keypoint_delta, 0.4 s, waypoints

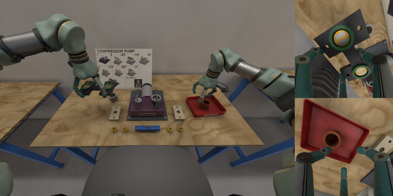R 332 431 443, 0 100 0, -100 0 -1, 73, tips 0 -44 146, 39 22 146, -38 22 146. L -249 315 363, 0 100 0, -1 0 100, 92, tips 0 45 150, 49 -32 147, -48 -33 148. Base. Head 0 45. Camera 529, 0 71 70, 100 0 0

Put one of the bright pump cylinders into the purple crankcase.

R333475541506500501497500500t500500500i500500500m500500500 L499499500501500485501501516t500482497i499507500m504510500 B500500500 E501499
